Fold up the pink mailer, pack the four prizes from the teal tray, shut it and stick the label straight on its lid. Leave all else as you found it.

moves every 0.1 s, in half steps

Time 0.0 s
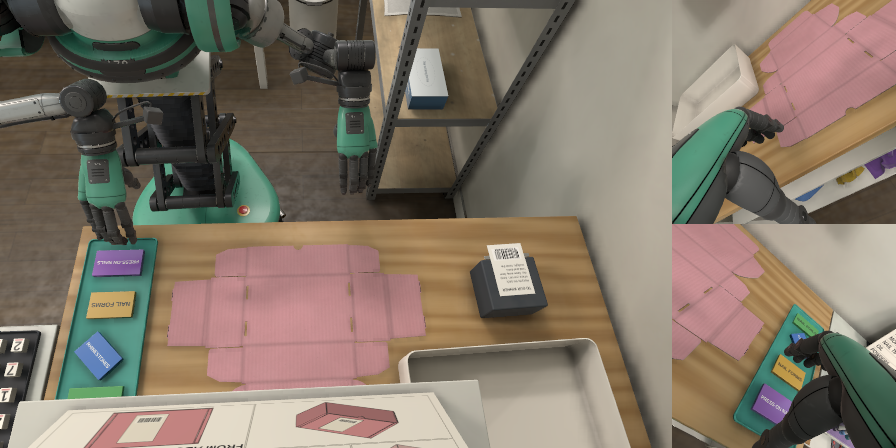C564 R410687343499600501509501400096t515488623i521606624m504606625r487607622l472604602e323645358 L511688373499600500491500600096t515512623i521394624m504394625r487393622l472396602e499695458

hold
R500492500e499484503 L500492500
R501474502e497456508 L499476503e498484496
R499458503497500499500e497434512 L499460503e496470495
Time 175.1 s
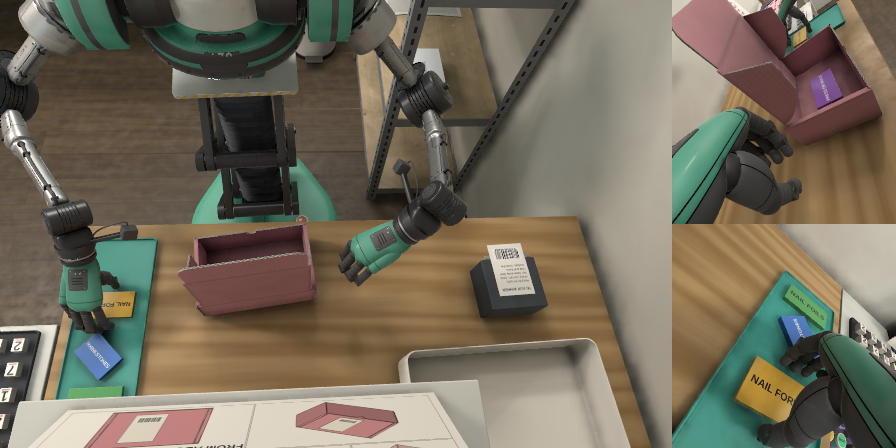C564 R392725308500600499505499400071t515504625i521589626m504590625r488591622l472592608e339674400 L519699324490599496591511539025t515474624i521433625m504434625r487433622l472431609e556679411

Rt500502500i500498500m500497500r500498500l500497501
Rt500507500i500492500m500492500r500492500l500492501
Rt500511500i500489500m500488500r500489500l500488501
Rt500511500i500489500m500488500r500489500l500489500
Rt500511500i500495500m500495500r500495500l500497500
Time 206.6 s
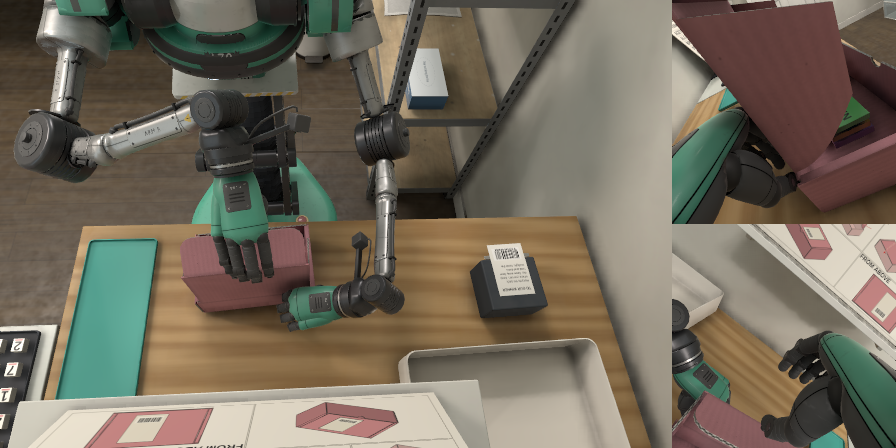C564 R478656310509597479517477404052t515513624i521581625m504580625r487581622l473583609e392651352 L489716307476596517596521517010t515466624i521441625m504441625r487440622l472438609e531677382

R492540520500510500500t500499500i500501500m500501500r500501500l500501500 L465500492500506500500
R492542529503508501500 L462498496500508500500
R493534532t500503500i500497500m500498500r500497500l500497500 L471498499500506500500
R495532531504500500500t500504500i500498500m501500500l500497500 L485498501
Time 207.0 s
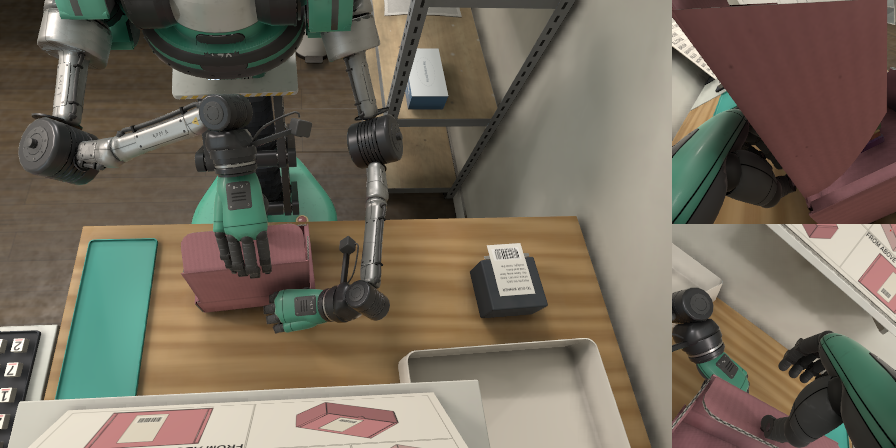C564 R476664316508597479513478403053t515513624i521581625m504581625r487581622l473584609e391655354 L482716306477596518597521513010t515466624i521441625m504441625r487440622l472438609e526676379

R497534530507500501500t500510499i500495500m501498500
R497538526510500502500t501517498i500491500m500496500 L500500500
R497540521510500502500t500497500i500499500m500498500
R498542519510500502500t500491501e493514508
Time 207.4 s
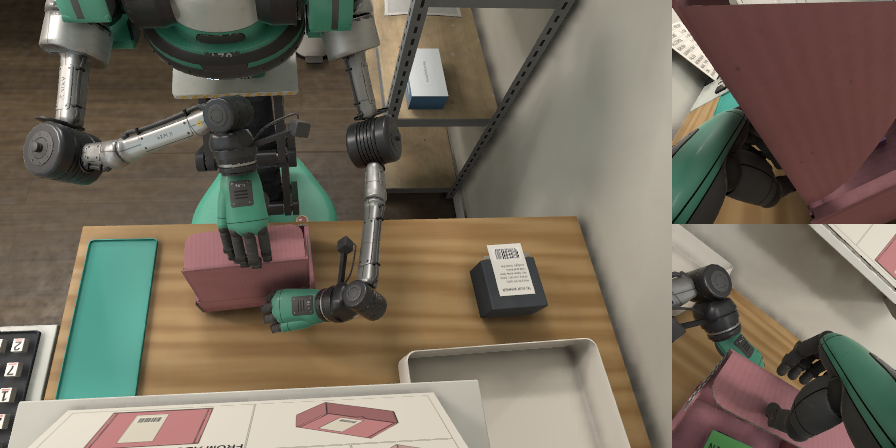C564 R475671322507599485513485402035t516526623i521574625m504578625r487579622l473582609e389660355 L482716307477596518597521513010t515466624i521441625m504441625r487440622l472438609e526676379

R498544514507500501500t499486501
R497546512505500502500t500491501i500502500
R498548514t500493500i500502500m500501500r500501500l500501500
R498544519497500499500
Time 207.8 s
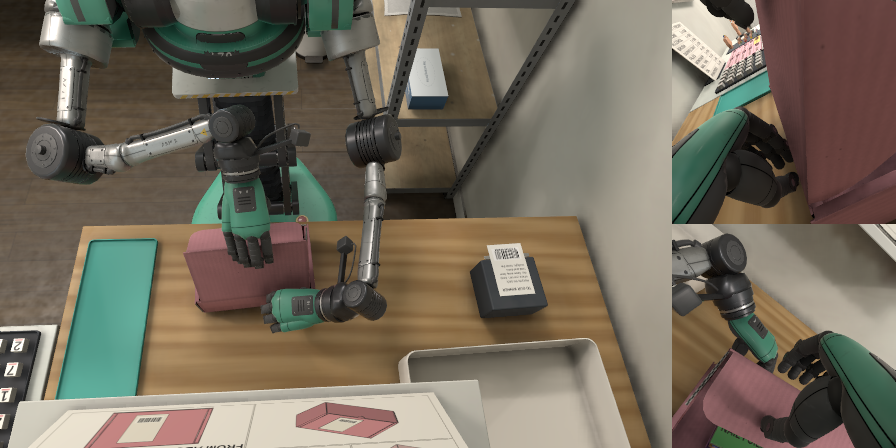C564 R475681325506599490513489401053t515511624i521579625m504579625r487580622l473582609e388664357 L482716307477596518597521513010t515466624i521441625m504441625r487440622l472438609e526676379

R497542521493500499500t500498500
R496542524491500500500t500501500
R496544524491500500500i500499500r500498500l500498500
R496546520486502498500t501511500i500496500m500499500r500494500l500494500
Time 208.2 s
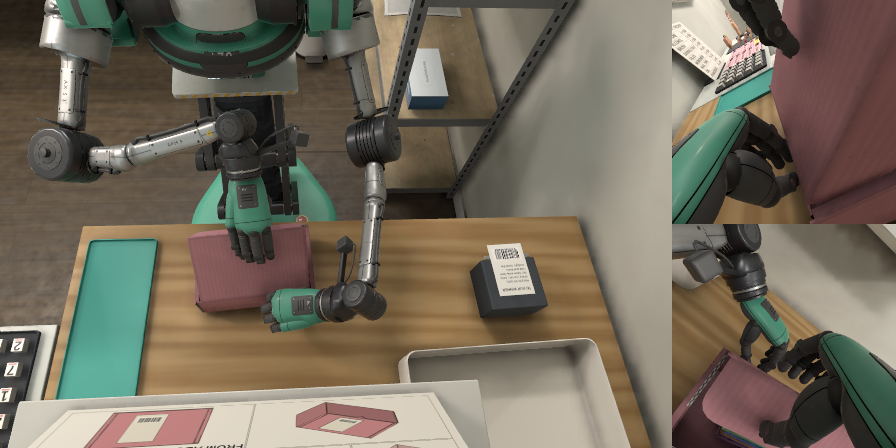C564 R474689331507599485513484402057t515507624i521579625m504579625r487580622l473582609e385668360 L482716307477596518597521513010t515466624i521441625m504441625r487440622l472438609e526676379

R497546517480502496500e484516512
R497546517477500498500 Li501500501
R496544515477500498500t500502500i500503500m500501500r500505500l500504500
R498542514479500497500i500504500r500506500
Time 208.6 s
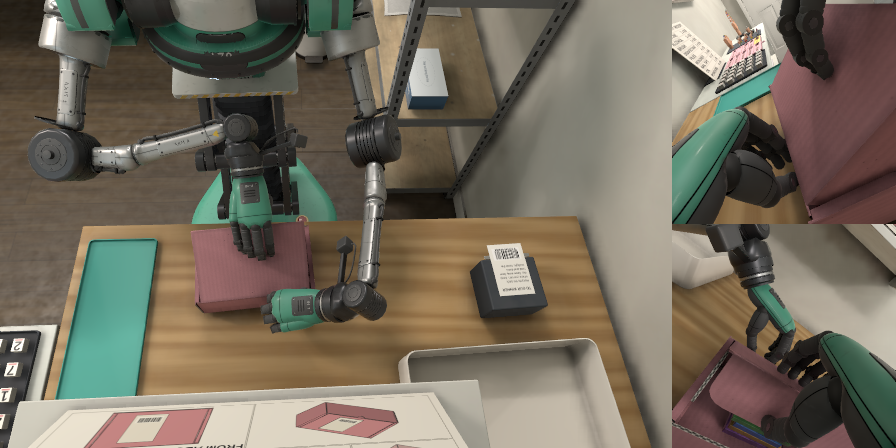C564 R474698334509595470512469406050t515512624i521577625m504579625r487576622l473578609e382672363 L482716306477596518597521513010t515466624i521441626m504441625r487440622l472438609e526676379

R499538512483500497500t500501500i500506500m500503500r500508500l500506500
R499528503505500502500r500504500
R500520496527500505500t500500501i500506500m500504501r500504500l500503500
R499512503529500504500t500497500i500508500m500506501r500505500l500506500e501496497 Li500499500
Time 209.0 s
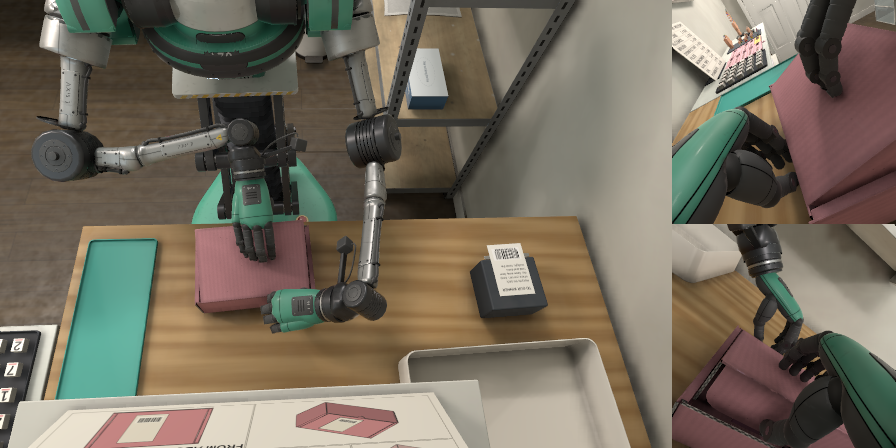C564 R474704336509596472512471405062t515507624i521584625m504585625r487583622l473584609e382674365 L482715306477596518597521513010t515466624i521441626m504441625r487440622l472438609e526676379

R495508513523500502500i500507500
R494508516523500502500i500502500m500504501
R494512516529500504500i500498500m499500500l500501500
R496516511533500504500m499497500
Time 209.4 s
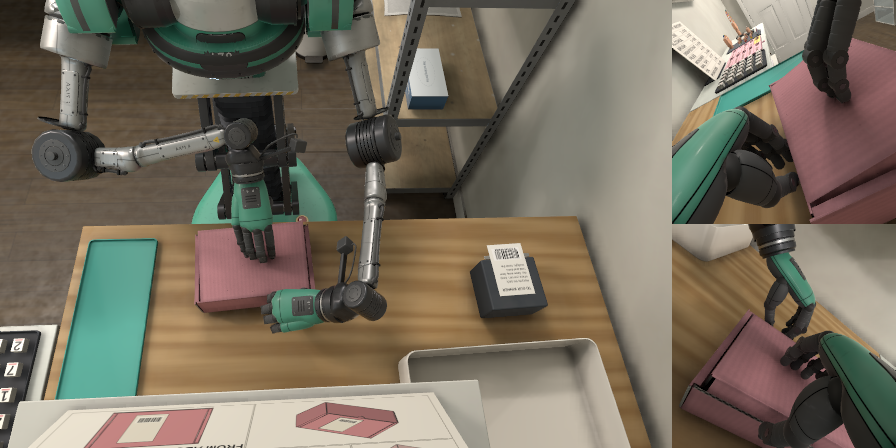C564 R473706340507599490513489401070t515506624i521589625m504594626r487588622l473589609e382675365 L482716306477596518597521513010t515466624i521440626m504441625r487440622l472438609e526676379

R498520505533500504500m499495500
R502514504521500503500m500494500
Rm500494501
R499508503504500500500
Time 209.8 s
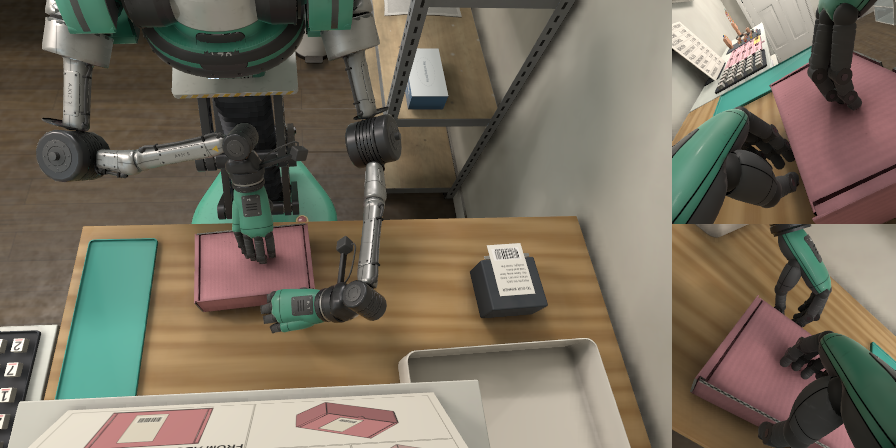C564 R473708341505600504513504401069t515506624i521588625m503592625r487588622l473590609e383675365 L482716307477596518597521513010t515466624i521440626m504441625r487440622l472438609e526676379

Rm501492501
Rm501491501
Rm501490501
Rm501490501
Rm500490501
Rm500490500 L501498502
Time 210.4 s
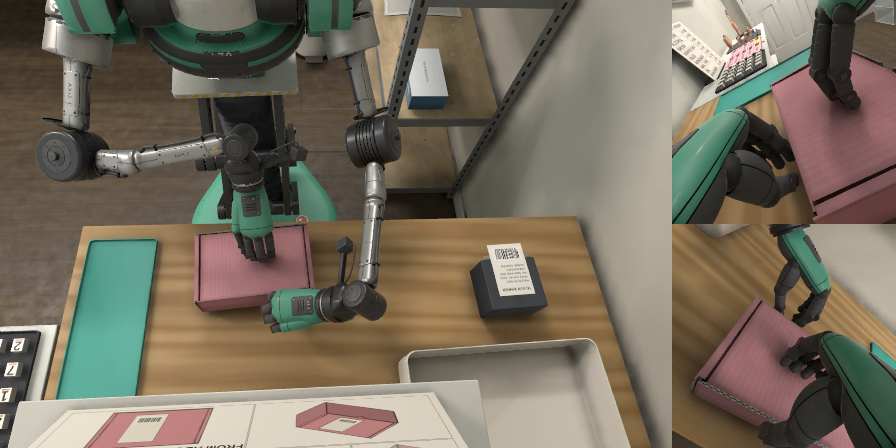C564 R473708341505600504513504401067t515506624i521588625m504589625r487588622l473590609e383675365 L482716307477596518597521513010t515466624i521440626m504441625r487440622l472438609e526676379

hold
hold
hold
R499486503 L534470501t500503500i500498500m500497500r500498500l500497500
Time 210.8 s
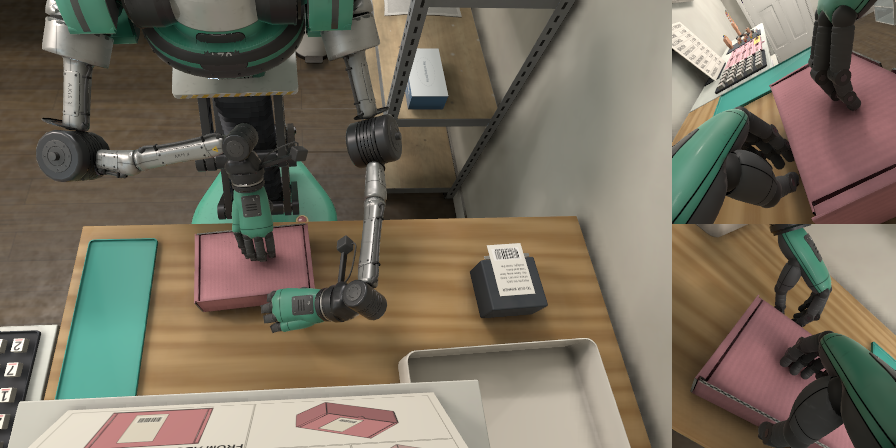C564 R473708341504600505513504401065t515506624i521588625m504584625r487588622l473590609e383675365 L482715307477596518597521513011t515466624i521440626m504441625r487440622l472438609e526676380

R496464502503498501500t500503500i500497500m500494501r500497500l500497500 L568440503t500507500i500493500m500492500r500493500l500492500
R489456487500484500500t500509500i500491500m500494500r500492500l500491500e478476486 L584428504m500493500
R478468477499466498500t500513500i500488500m500491500r500488500l500488500e449470491 L586434508498496501500
R466482467499456498500t500512500i500488500m500495500r500488500l499489500 L590444517496484500500
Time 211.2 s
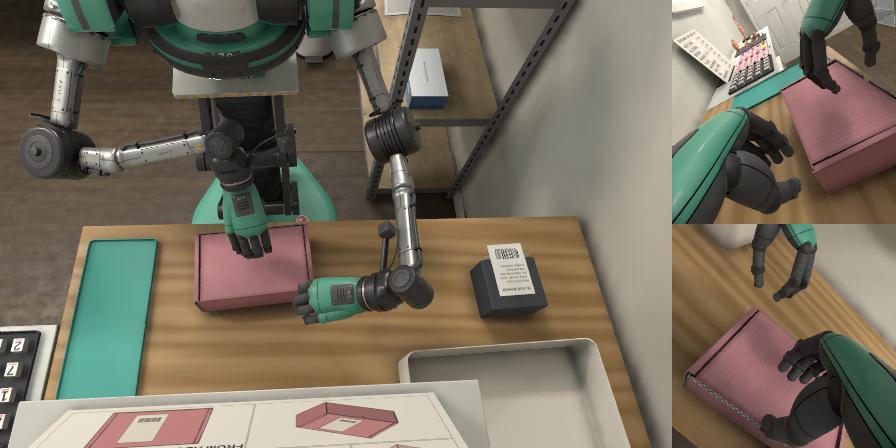C564 R469701338504600506530505405045t515516624i521578625m504574625r487578622l473579609e378671363 L501700308476596516596522515024t514473624i521433626m504433625r487433622l472431609e535672381

R460492464499450498500t500510500i500493500m500495500r500493500l499495500 L594454526492472502500
R460494464499446498500t500503500i500495500m500497500r500495500l500495500 L600470536490460503500
R460496464499446498500t500502500i500496500m500497500r500497500l500497500 L599480543487452502500
R460496464499446498500i500499500m500499500 L598484546486448502500
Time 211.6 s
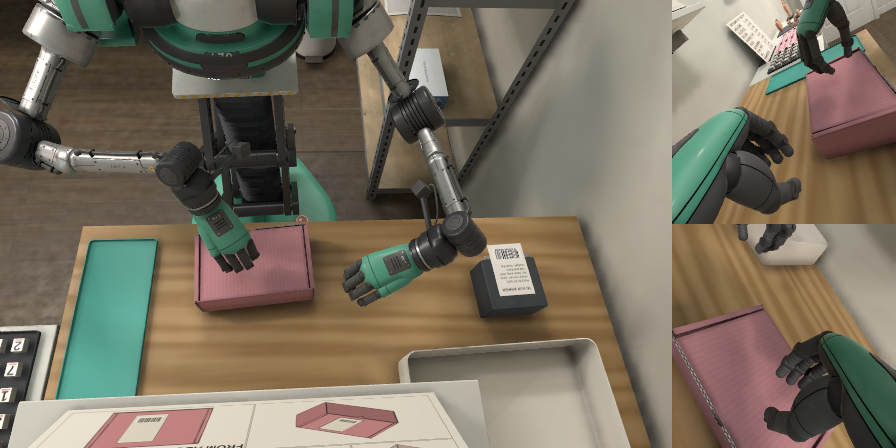C564 R461700330502600507564504424034t515521624i521571625m504571625r487571622l473573609e363666366 L522694315472596499587525542025t514473624i521433626m504433625r487433622l472430609e550677398

R459496462498446496500t500508498i500496499m500498499 L595484545486448502500
R459498462498446496500t500501500i500499500m500499500r500499500 L595486545486450502500
R459498462499446498500t500507499i500496500m500498500 L594490543487450504500
R460498464499446498500t500498501i500501501m500500501 L594494543487448504500
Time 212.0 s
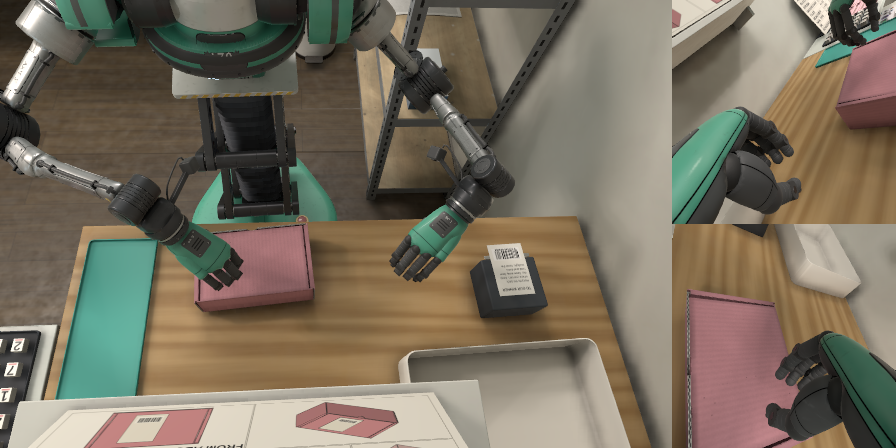C564 R452699322501600507589502455027t515526624i521568625m504569625r487570622l472573609e356661368 L542691324474594478564534569025t514473624i521433626m504433625r487433622l472430609e558681423

R460496464499446498500m500501500 L592498544486448507500
R458496465497446499500i500502500m500501500 L592504544486450507500
R460496464497446499500 L592510544486450509500
R460498464499446498500 L592514542487450511500
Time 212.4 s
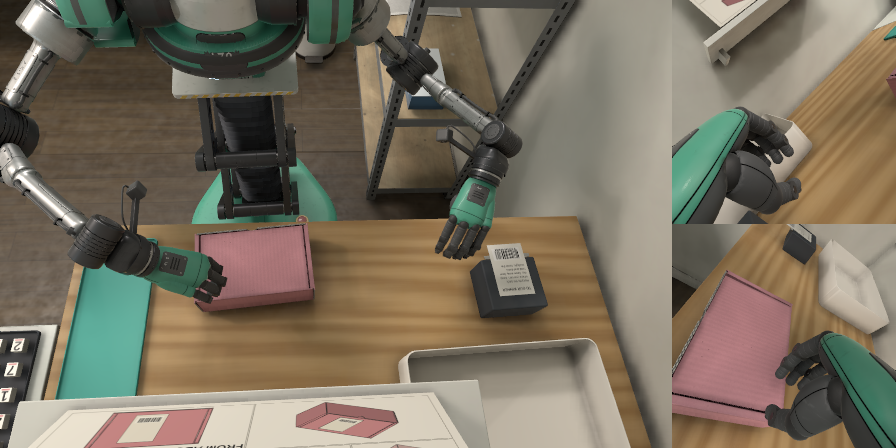C564 R443699314500600506600500493031t515524624i521570625m504570625r487570622l472573609e357659366 L562691332481589458532546583025t514473624i521433626m504433625r487433622l472430609e552687442

R464498466499448498500 L592518542486450511500
R479498479499468498500 L590522543486450511500
L588524544486450511500
R498500501498498501500 L587524542485450514500
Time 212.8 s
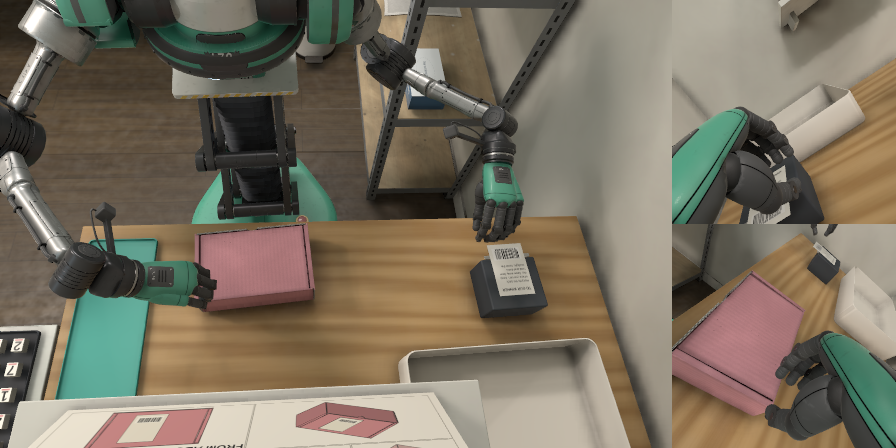C564 R439698310500600506599499513031t515524624i521570625m504570625r487570622l472573609e361659363 L583694341491582443496557582025t514473624i521433626m504433625r487433622l472430609e541693451

Re496492500 L586524541485450514500
R500500500 L585526539485450514500
L579524535486452511500
L548516521492470506500
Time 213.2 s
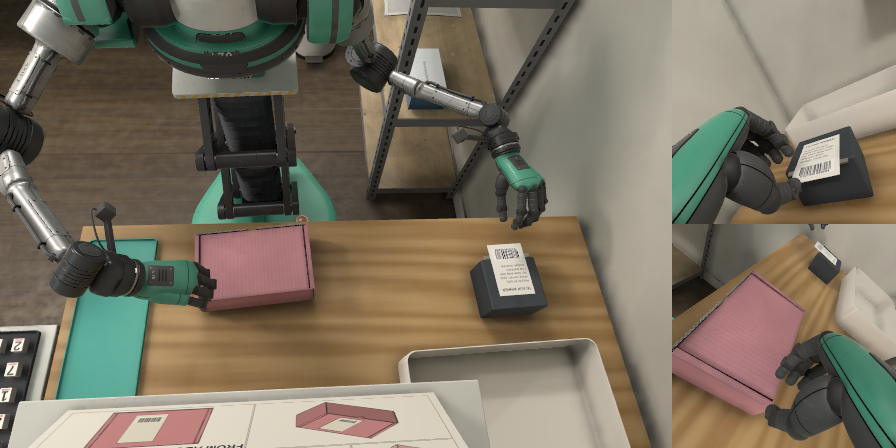C564 R439698310500600505599499513031t515524624i521570625m504570625r487570622l472573609e361657363 L601698348506574434464564568025t514473624i521433626m504433625r487433622l472430609e532697452

hold
L499506498
hold
L499506498496500502500
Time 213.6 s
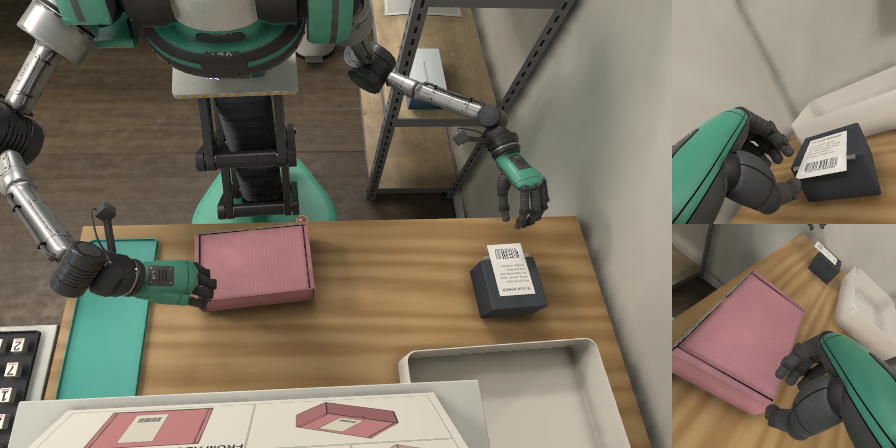C564 R439699310500600505599499513031t515524624i521570625m504570625r487570622l472573609e361658363 L602699349507574433463564567025t514473624i521433626m504433625r487433622l472430609e530698452

L503526492479502499500
L506546488462502496500
L507552483458502496500
L506544475463500498500
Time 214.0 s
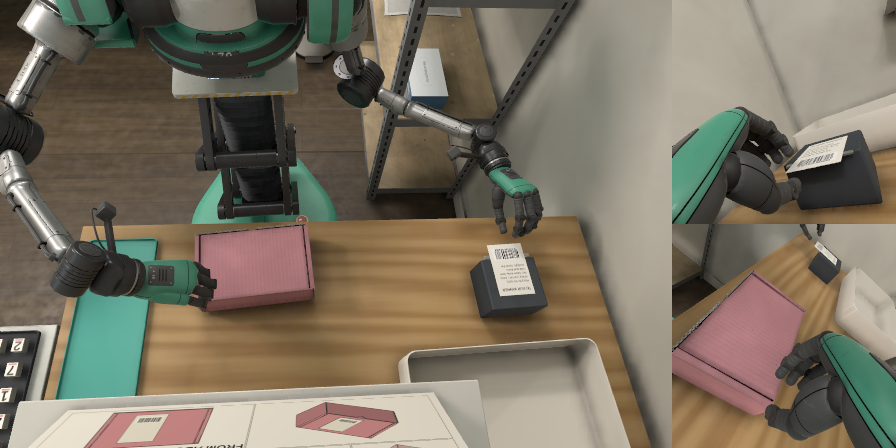C564 R439699310500600505599499513031t515524624i521570625m504570625r487570622l472573609e361658363 L603707345507555417464579549025t514473624i521433626m504433625r487433622l472430609e524702443

L503526470476500496500
L502512468488500497500
L503504470493500499500
L502502472496500500500t501497500i500504500m500503500r500503500l500503500
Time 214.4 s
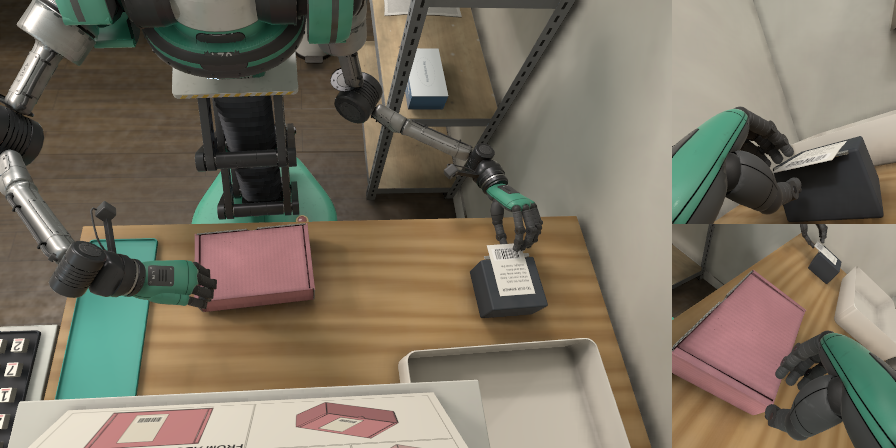C564 R439699310500600505599499513031t515524624i521570625m504570625r487570622l472573609e361658363 L604709338508546412465584541024t514473624i521433626m504433625r487433622l472430609e522703432

L502502481t501495500i500506500m500505500r500505500l500505500
Li500506500m500505500r500505500l500506500
Lt500496500i500507500m500505500r500505500l500506500
Lt500496500i500507500m500505500r500505500l500506500
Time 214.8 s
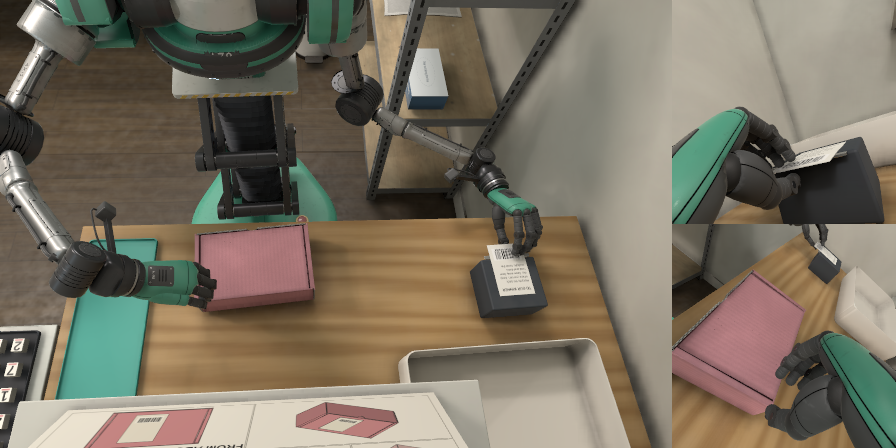C564 R439699310500600505599499513031t515524624i521570625m504570625r487570622l472573609e361658363 L604709336508546411465585541012t515467624i521441626m504439626r487439622l472438609e523703430

Lt500496500i500507500m500506500r500505500l500506500
Lt500496500i500507499m500500499r500505500l500506500
Lt500496500m500500499r500505500l501506500
L500502500500500500500t500496500i500502499r500505500l501505500
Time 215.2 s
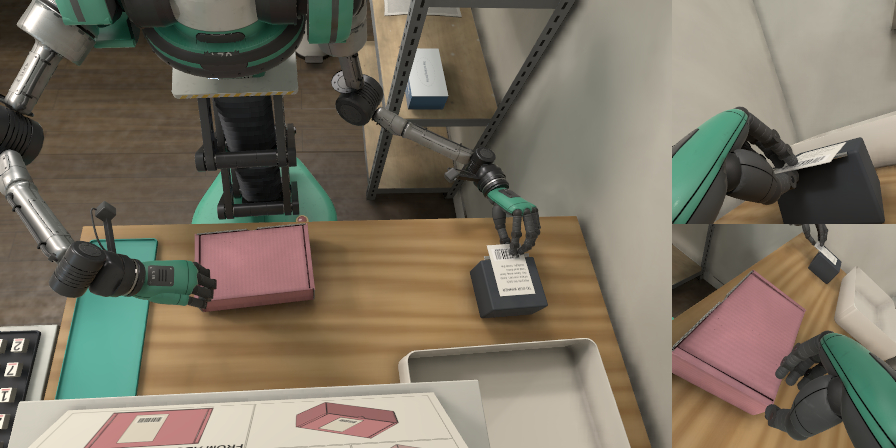C564 R439699310500600505599499513031t515524624i521570625m504570625r487570622l472573609e361658363 L604709336508546411466585541005t515463624i522446626m504439626r487445622l472445610e523703430

Lt500496500r500505500
Lt500497499i499504499m500502499
Lt501490496i499509497m500504498
L500500500t501484493i499513495m500506497
